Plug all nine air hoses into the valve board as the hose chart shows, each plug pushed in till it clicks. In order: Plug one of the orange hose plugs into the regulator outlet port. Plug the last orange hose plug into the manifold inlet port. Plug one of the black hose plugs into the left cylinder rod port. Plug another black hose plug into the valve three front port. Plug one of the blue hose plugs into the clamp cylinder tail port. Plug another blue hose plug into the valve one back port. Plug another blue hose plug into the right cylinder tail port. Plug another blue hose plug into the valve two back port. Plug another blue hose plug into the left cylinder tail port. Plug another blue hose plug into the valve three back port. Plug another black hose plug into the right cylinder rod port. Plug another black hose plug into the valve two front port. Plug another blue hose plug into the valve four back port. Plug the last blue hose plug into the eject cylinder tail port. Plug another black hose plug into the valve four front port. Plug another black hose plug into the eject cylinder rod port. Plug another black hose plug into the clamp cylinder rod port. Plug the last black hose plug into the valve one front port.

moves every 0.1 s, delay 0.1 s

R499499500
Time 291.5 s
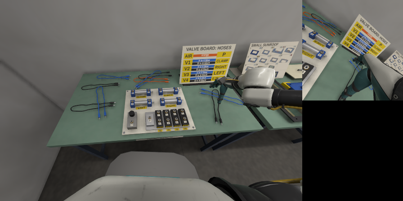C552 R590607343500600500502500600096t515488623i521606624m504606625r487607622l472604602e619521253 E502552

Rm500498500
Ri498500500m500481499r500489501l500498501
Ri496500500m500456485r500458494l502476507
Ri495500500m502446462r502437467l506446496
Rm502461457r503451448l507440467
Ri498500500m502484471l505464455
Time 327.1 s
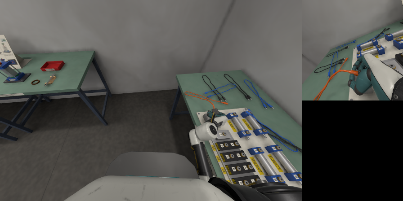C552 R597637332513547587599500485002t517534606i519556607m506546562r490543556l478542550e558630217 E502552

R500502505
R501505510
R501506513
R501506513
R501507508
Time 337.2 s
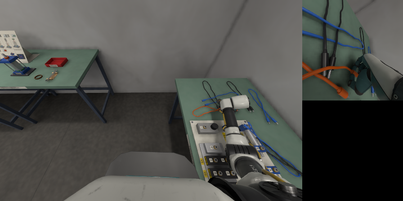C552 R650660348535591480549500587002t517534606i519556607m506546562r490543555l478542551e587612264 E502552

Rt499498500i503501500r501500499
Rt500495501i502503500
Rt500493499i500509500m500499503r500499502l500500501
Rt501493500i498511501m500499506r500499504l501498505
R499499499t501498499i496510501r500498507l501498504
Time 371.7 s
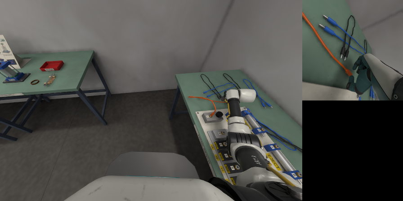C552 R649654363539592495513500599008t517530605i518561605m506544573r490541565l478539559e588605273 E502552

Rt498483507i497523510l500500501
Rt498481514i497524517r500500501
Rt499483516
hold
hold
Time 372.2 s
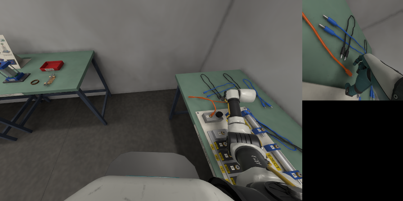C552 R649654363539592495513500599045t515506622i514589623m506544574r490540566l478539560e588605273 E502552

hold
hold
R489492495497501500500t500499499
R479487490493501500500t499499499
R474485488492500500500
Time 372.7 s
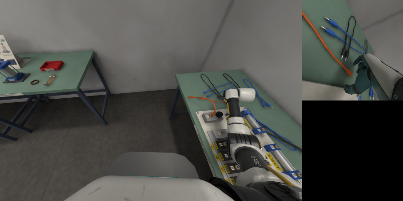C552 R646652362539592491514503599047t515505623i515589624m506544574r490540566l478539560e587606273 E502552

R476487489492500501500
R484497493
R494508497
R499512499t501500500
R500507500
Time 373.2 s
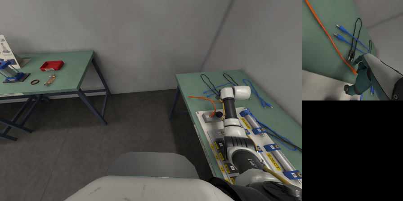C552 R639652358539591483514512598047t515504623i515589624m506544574r490540566l478539560e585609271 E502552

R499503501
R499499502
R503498506
R507497511
R508497514
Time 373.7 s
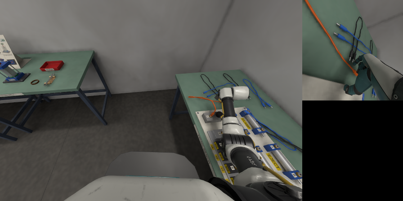C552 R640654361538591483514512598047t515504623i515589624m506544574r490540566l478539560e584608273 E502552

R507498512
R504498506500500499500
R500497501
hold
hold
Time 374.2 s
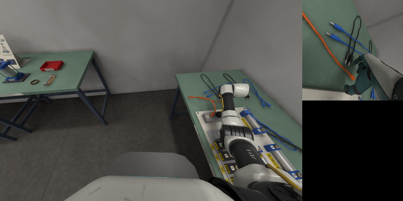C552 R643653365539591483514512598047t515504623i515589624m506544574r490540566l478539560e583603280 E502552

R506498497504500500500t500502498i500496495
R512498495508500500500t501508492i502488484
R514498494509500500500t500511484i501489485
R510498495507500500500t500511486i501491491
R505498497504500500500t500509492i501491498
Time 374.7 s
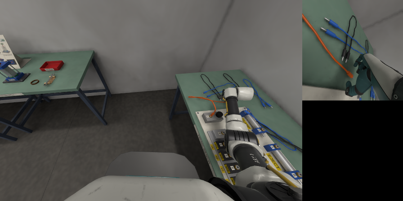C552 R648654364539592492514502599030t516515611i516577608m506544574r490540566l478539560e586605276 E502552

Rt501510498i501495500
Rt501504500i501495500
Ri500496500
Ri500497500
Rt500503500
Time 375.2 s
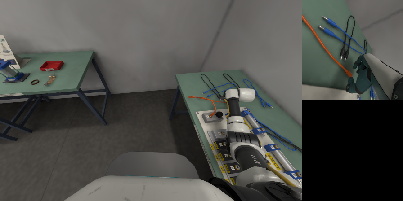C552 R649654364539592494514500599017t517523607i517567608m506544574r490540566l478539560e587605274 E502552

hold
Rt500505498i501494498m500500499r500501499l500500499
Rt500502500i500499500m500499500r500501500l501500500
Rt501505498i501495498m500500499r500500499l501500499
R499498498t500500501i499503501m500500501r500500501l500500501
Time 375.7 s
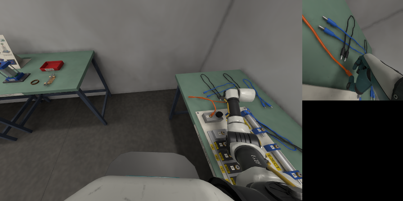C552 R649654364539592494514500599011t517528606i518564607m506543574r490541566l479539559e587605274 E502552

R500500498
R500504498t500498501
R499507498i500501500
R499508499
R499506499l500500499
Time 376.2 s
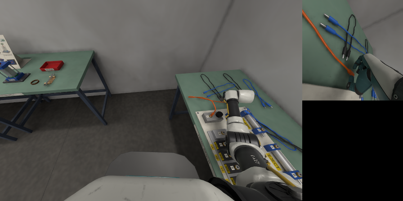C552 R649657363539592494514500599012t517528607i517567608m506544575r490540567l478539560e587605274 E502552

R499503499
hold
hold
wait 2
R499500500t500505500i500495500
R499503500
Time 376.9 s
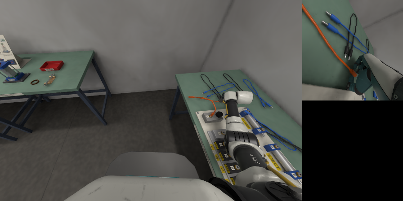C552 R649659364539592494514500599012t517528607i517567608m506544575r490540567l478539559e586605275 E502552

R498502500i501495500
Ri501495500
R498499498500500501500i500495500
Rt500502500i500495501
R499499498500500500500t501502498i501497499m500500499r500500499
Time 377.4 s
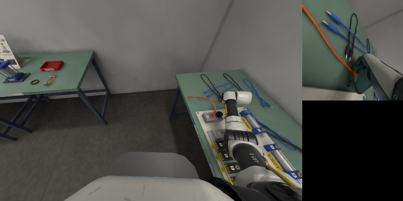C552 R649660364538592494514500599004t517532607i518559608m506544575r490540567l478539559e586605276 E502552

Rt501511493i502490493m500500497r500500497l501500498
R499500498t503519488i504483488
Rm500500497r500500497l501501497
Rt502518490i504483489m500500497r500500497
R500497498t502518490i504482488m500500497r500500497l500500498
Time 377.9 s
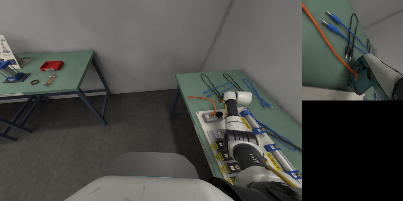C552 R649660364538592495514500599001t518535605i519557607m507544571r490540563l479540556e586605276 E502552

R503491499m500500497r500500497l500500498
R505482500t502516491i504483489m500500497r500500497l500500498
R502471500t501512494i503487492m500500497l500501498
R497464497500500502500t500508496i502491494m500500497r500501497l500501498
R494457491499500509500t500506497i502492495m500500497l500501498
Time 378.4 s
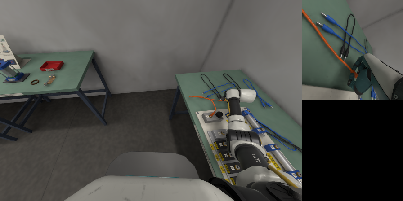C552 R650654364538592494514500599001t518535605i518558607m507544566r491540559l479540553e588604275 E502552

R493451485499499517500t500507497i502491495l500501498
R490451480498497522500t500509495i502489493m500501498r499501499
R487452475497494525500t501512494i502487492
R483458471497492527500t501514492i503485490r499501499
R480466468497491527500t502516491i504483488r500501499
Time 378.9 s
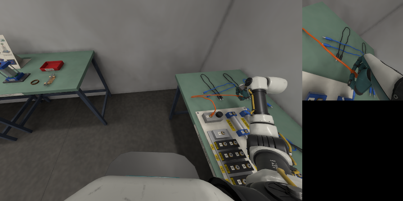C552 R645631356510599492509507599001t518535605i519558607m507545563r490542557l478542551e602596267 E502552

R478475465497491527500t502518490i503482487
R477482463496491528500
R476488462496491528500t503520489i505479486
R476491461496492528500
R475493460496493528500
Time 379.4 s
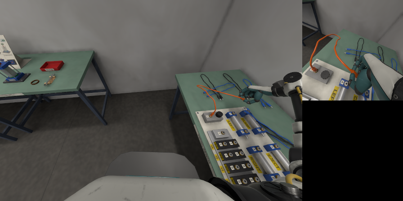C552 R632620338465592484487513598001t518535605i519557607m507545562r490543556l478542551e617582252 E502552

R475494461496494528500
R475495461496494528500
R474496460496495528500
R472500460497495528500
R472505461497496527500
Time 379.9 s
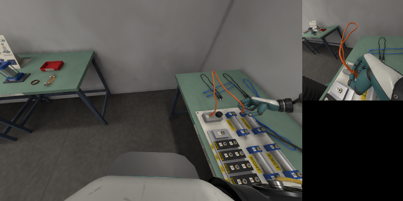C552 R617617317428563471470509595001t518535605i519557607m507545562r490543556l478542551e623572239 E502552

R472515466498497523500
R474525473499498517500
R479529483500499509500t502519490i504481486
R484527491500500503500t502517492i504482488
R488522496t501512495i503486491m500501499r500501499l500501499
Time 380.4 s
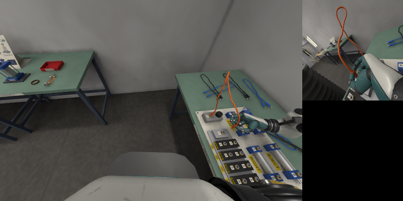C552 R604626301413534465463500593001t518535605i519557608m507545562r490543556l478542551e622577233 E502552

R491516499500500499500t500508497i502489493
R495508500
Rl500499500
hold
hold
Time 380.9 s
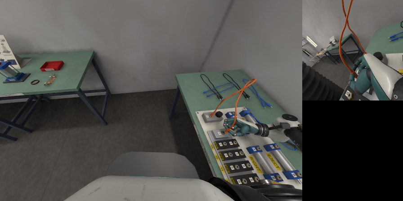C552 R600634300413534465463500593002t517534606i518557608m507546562r490543555l478542550e619583232 E502552

hold
hold
hold
hold
hold
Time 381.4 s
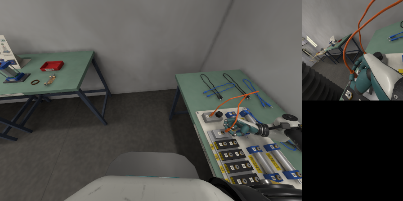C552 R600634300413534465463500593002t517534606i519557608m507546562r490543555l478542550e619583232 E502552

hold
hold
hold
hold
hold
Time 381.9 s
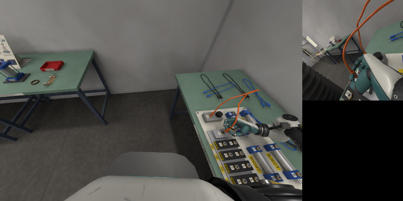C552 R600634300413534465463500593002t517534606i519557608m507546562r490543555l478542550e619583232 E502552

hold
R501502503
R502506505
R500507504
R499505501
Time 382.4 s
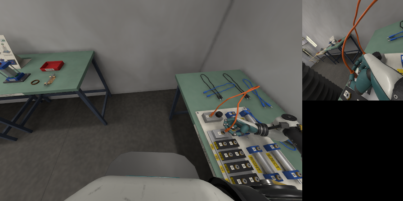C552 R601635301413534465463500593002t517534606i519557608m507546562r490543555l478542550e618586234 E502552

R499503500
R500502499
R501500499
R501499499
R502498499
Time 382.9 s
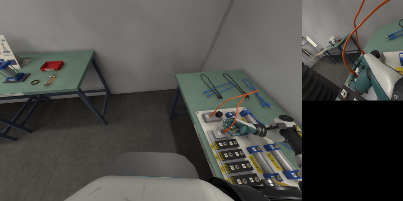C552 R602638301413534465463500593003t517534606i519557608m507546562r490543555l478542550e616589235 E502552

R502498499
R500499499
R498501498
R498502498t502511496i502488492m500499501r500500501l501500501
R498502499t503513494i503486490
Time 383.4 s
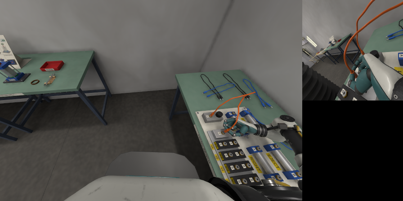C552 R603638301413534465463500593003t517534606i519557608m507546562r490543555l478542550e617589235 E502552

Rt502515493i501485489
Rt502518491i500484488
R498500500t503520489i503481486
Rt503521488i504479484
hold
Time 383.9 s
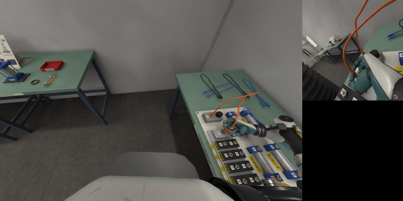C552 R602639301413534465463500593001t517534606i519557607m507545562r490543556l478542551e616589236 E502552

R500500499501500497500
R499502498503500491500
R499504497504500487500
R500506497503500491500
R500506498
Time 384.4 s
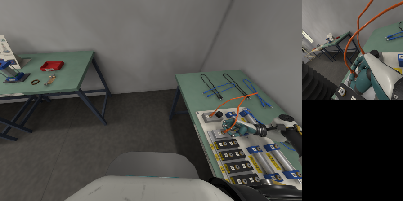C552 R602640301417544466463500593001t517535606i519557608m507545562r490543556l478542551e619585233 E502552

R500507498
R501507498
R502507497t502520490i504479483
R502507497t502521488i504480486
R503507498499501499500
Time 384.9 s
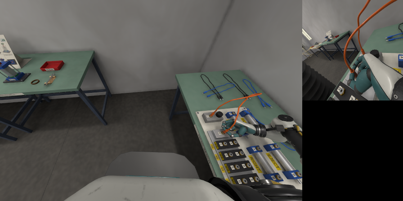C552 R603641301418546467462499593001t519535605i519557608m507545562r490543556l478542551e619585233 E502552

R503508499
hold
R501505500
R500505499
R500506499
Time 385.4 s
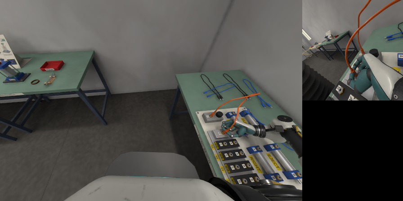C552 R603642301418547467463499593000t520536605i518558608m507545562r490543556l478542551e619587233 E502552

R500506498
R500507497
R501507497
hold
R501504498
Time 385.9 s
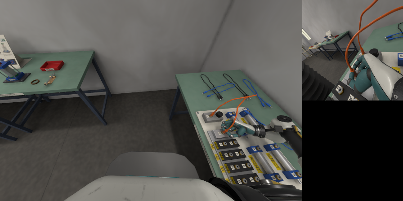C552 R603643301418547468463499593000t521537604i518558608m507545562r490543556l478542551e619587233 E502552

R501503498
hold
hold
hold
hold
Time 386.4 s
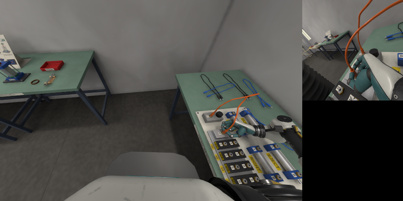C552 R603643301418547468463499593000t520537604i518558608m507545562r490543556l478542551e619586233 E502552

R500501499t500513494i503485491
R499499500t500503499i501496499
Rt500498500i499501500
R498499499t500496500i499503500
R499498500t500494500i499507499m500500501r500499501l500500501
R502495501t498492502i499507498m500499506r500498503l500498504
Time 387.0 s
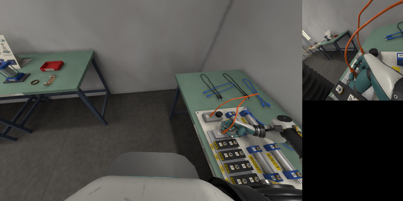C552 R602643301418547467463500593005t521533604i518562609m507545563r490543556l478542551e618586232 E502552

R506492503t498496502i500504499r500497504l500499503
R511490504t498499501m500500506r500498506l501499505
R517490507499500503500i500499500m500500506l500500503
R522492509498500506500t499500500r500500504l500500503
R521494509497500507500m500500503
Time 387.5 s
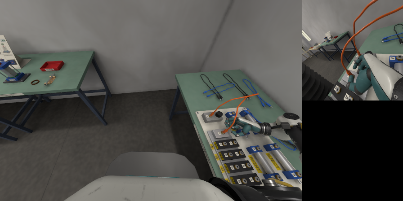C552 R609639303417544467463500593012t518528606i517567607m507544572r490540563l478540557e618587236 E502552

R516495507497500506500r500500502
R507496504l501500501
Rr500500501
R497497498500499500500l500499501
Rl500499501
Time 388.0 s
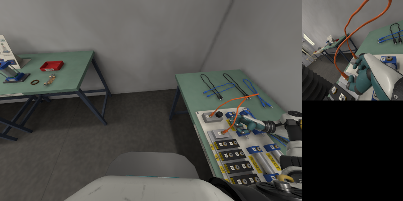C552 R615638306414537466463500593012t518528606i517566607m507544574r490540566l479540559e613590250 E502552

hold
E498500
E484497
E458493
E425487
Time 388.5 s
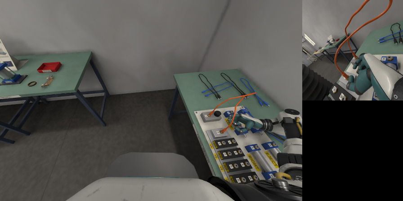C552 R612638310415537463460500592012t518528606i517566607m507544574r490540566l479539559e612591254 E500551

E394482
E371478
E357475
E357475
E368477
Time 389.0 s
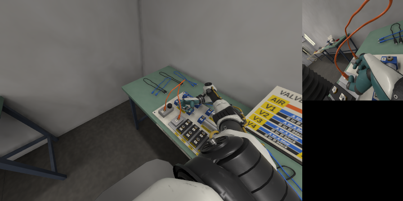C545 R543640358453537420414500551012t518528606i517566607m507544574r490540566l479539559e575593313 E464545

E392482
E424487
hold
hold
hold
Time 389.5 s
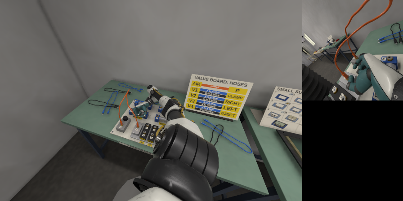C541 R477642362495537407400500505012t518528606i517566607m507544574r490540566l479539559e526595337 E436541

hold
hold
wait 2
R500490501t500499500
R500482503
R500479504
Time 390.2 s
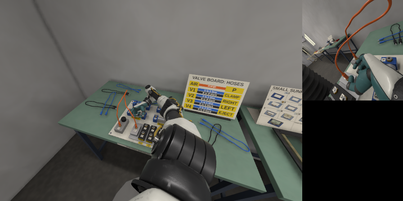C540 R475640363496537407400500504012t518528606i517566607m507544574r490540566l479539559e525595338 E436540

R501482503
R500488501
R500494499
hold
hold
R500498497
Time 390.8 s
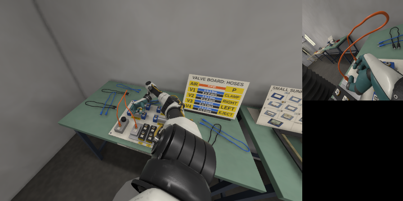C540 R475635365497537407400500504013t518527606i517566607m507544574r490540566l479539559e527592339 E436540

B497498500
B492493500
B487488500
B482483500
B478479500
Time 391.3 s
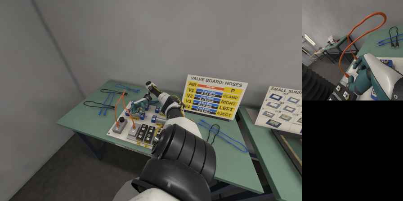C540 R476635365497537407400500504013t518527606i517566607m507544574r490540566l479539559e527592339 E436540

B475477500
B473476501
B472475501
B472474500
B474475500
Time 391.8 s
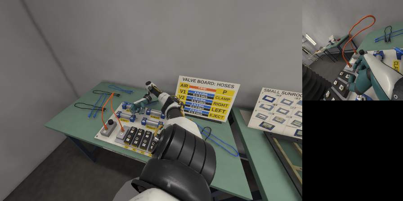C540 R475635364497537407400500504013t518527606i517566607m507544574r490540566l479539559e525592339 E436540

B476478500
B480481500
B484485500
B488490500
B494495500
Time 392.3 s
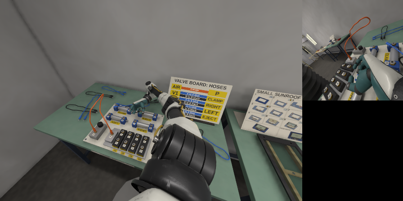C541 R475635364497537407400500504013t518527606i517566607m507544574r490540566l479539559e526592338 E436540

hold
hold
hold
hold
hold
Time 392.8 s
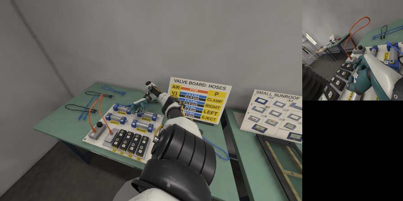C540 R475635364497537407400500504013t518527606i517566607m507544574r490540566l479539559e528592339 E436540

hold
hold
hold
R502496503503501496500
R506495510507501492500
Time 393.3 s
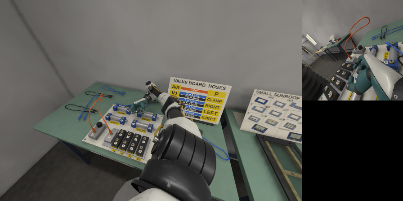C540 R475635364497537407400501504013t518527606i517566607m507544574r490540566l479539559e527592339 E436540

R510493518511502487500
R512492523513503484500
R515490528516505481500
R517490533519506479500
R519491536522507478500
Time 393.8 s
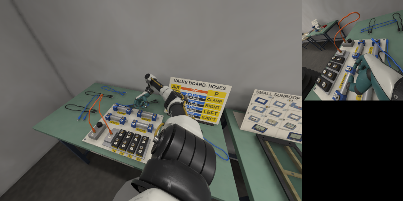C540 R482632378505558419405527513013t518527606i517566607m507544574r490540566l479539559e530585342 E436540

R518493537523508479500
R520494539524509479500
R520495538524510480500
R520496539525510481500
R520497538526509482500
